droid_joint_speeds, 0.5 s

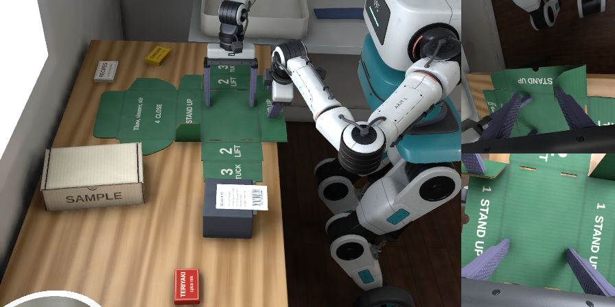R joints 90 21 -100 83 -84 71 -29, 501 -32 17, 0 19 -98, 100 -1 0, 114. L joints 72 47 -74 121 88 -70 70, 392 54 81, 6 -49 -87, 2 87 -49, 70. Torso joints 300. Base. Camera 577 1334 1024, -5 -75 -66, -100 3 3

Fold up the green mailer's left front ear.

[0.00, 0.00, 0.00, 0.00, 0.00, 0.00, 0.00, 0.11, 0.29, -0.13, -0.08, -0.09, 0.10, -0.45, -1.20, 0.22, 0.001, 0.000, 0.000, 0.000]
